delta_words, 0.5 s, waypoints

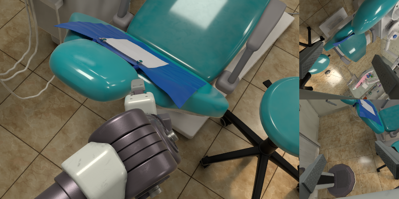R 575 427 26, -67 64 38, 52 4 86, 104. L 37 632 288, 2 78 62, -19 -61 77, 104. Camera 1772, 7 89 45, 100 -8 0

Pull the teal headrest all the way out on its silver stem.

R right 0 tipaway 0 L right 2 down 139 away 135 tipaway 11 cw 3 tipleft 34
